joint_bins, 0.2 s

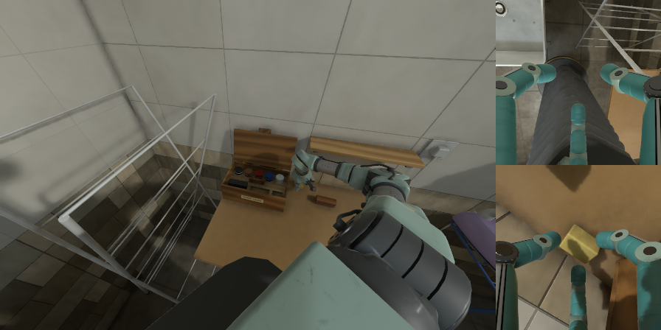R joints 9 68 -25 86 -160 86 123, 380 -638 51, 9 -36 -93, 72 67 -19, 43, tips 0 -30 147, 26 15 147, -25 15 147. L joints 146 64 -102 128 -103 123 2, 332 298 516, 26 0 -97, 91 -34 24, 55, tips 0 35 147, 30 -18 147, -31 -18 147. Torso joints 496. Base. Head -38 42. Camera 90 -52 718, 58 -46 -67, -61 -79 0

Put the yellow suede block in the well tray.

129 127 128 126 128 127 127 78 128 128 128 128 128 128 128 128 128 128 128 128 128 128 128 128 99 128 128 128 128 128 128 128 128 128 128 128 128 128 128 128
